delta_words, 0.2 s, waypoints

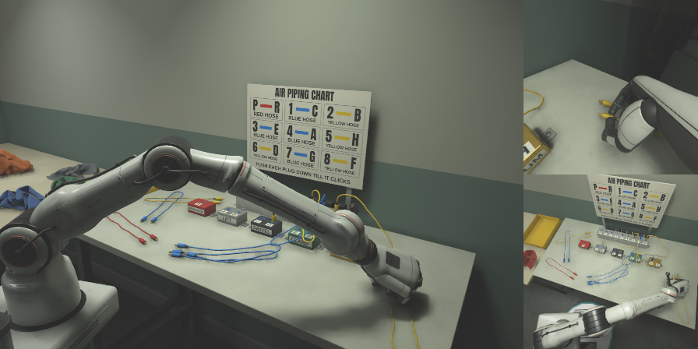R 362 598 902, 16 86 48, 95 -1 -30, 0, tips 25 52 154, 26 79 156, 9 61 96, -14 57 86, -30 57 77. Base. Camera 596, 0 30 95, 100 -1 0

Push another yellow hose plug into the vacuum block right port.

R left 1 down 2 away 1 tipaway 0t502514493i502486493m500500497r500501497l500501498 B500500500
